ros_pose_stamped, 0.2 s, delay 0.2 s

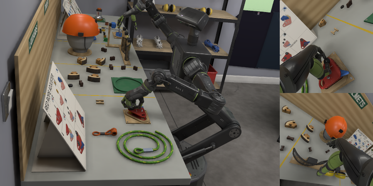R 394 -304 1081, 0 1 -100, 100 -9 0, 96, tips 15 -12 123, 21 106 124, 4 106 125, -13 107 122, -28 104 102. L 392 467 883, -1 -1 -100, -100 4 1, 9, tips 18 -32 106, 17 -66 108, 7 -45 63, -10 -42 56, -22 -42 51. Base. Camera 570 1849 1659, -13 -89 -44, -99 9 12
right_pose: {position: {x: 0.3943, y: -0.3041, z: 1.0807}, orientation: {x: -0.739, y: -0.674, z: -0.004, w: 0.001}}
right_gripper: {position: 0.0960}
right_thumb: {thumb_x: 0.0150, thumb_y: -0.0120, thumb_z: 0.1231}
right_index: {index_x: 0.0211, index_y: 0.1057, index_z: 0.1242}
right_middle: {middle_x: 0.0040, middle_y: 0.1063, middle_z: 0.1253}
right_ring: {ring_x: -0.0125, ring_y: 0.1067, ring_z: 0.1216}
right_little: {little_x: -0.0281, little_y: 0.1044, little_z: 0.1022}
left_pose: {position: {x: 0.3925, y: 0.4671, z: 0.8826}, orientation: {x: 0.693, y: -0.721, z: 0.003, w: 0.007}}
left_gripper: {position: 0.0090}
left_thumb: {thumb_x: 0.0181, thumb_y: -0.0316, thumb_z: 0.1063}
left_index: {index_x: 0.0173, index_y: -0.0662, index_z: 0.1078}
left_middle: {middle_x: 0.0066, middle_y: -0.0450, middle_z: 0.0625}
left_ring: {ring_x: -0.0099, ring_y: -0.0422, ring_z: 0.0561}
left_little: {little_x: -0.0220, little_y: -0.0421, little_z: 0.0508}
base: {forward: 0.0000, left: 0.0000, turn_left: 0.000}

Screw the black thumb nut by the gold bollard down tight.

right_pose: {position: {x: 0.3945, y: -0.3035, z: 1.0808}, orientation: {x: -0.739, y: -0.674, z: -0.004, w: 0.001}}
right_thumb: {thumb_x: 0.0149, thumb_y: -0.0120, thumb_z: 0.1231}
left_pose: {position: {x: 0.3937, y: 0.4674, z: 0.8827}, orientation: {x: 0.552, y: -0.834, z: 0.005, w: 0.002}}
left_gripper: {position: 0.0000}
left_thumb: {thumb_x: 0.0191, thumb_y: -0.0516, thumb_z: 0.0953}
left_index: {index_x: 0.0214, index_y: -0.0464, index_z: 0.0958}
left_middle: {middle_x: 0.0066, middle_y: -0.0451, middle_z: 0.0624}
left_ring: {ring_x: -0.0099, ring_y: -0.0432, ring_z: 0.0561}
left_little: {little_x: -0.0215, little_y: -0.0417, little_z: 0.0510}
base: {forward: 0.0000, left: -0.0001, turn_left: 0.000}
